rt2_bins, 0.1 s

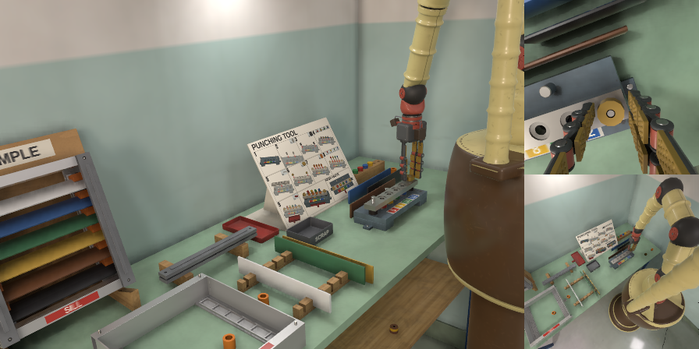R 526 -103 920, 0 1 -100, 6 -100 -1, 40. Base. Camera -640 997 1483, 86 -40 -33, -44 -89 -7

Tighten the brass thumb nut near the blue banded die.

0 128 128 128 128 128 128 167 128 128 128
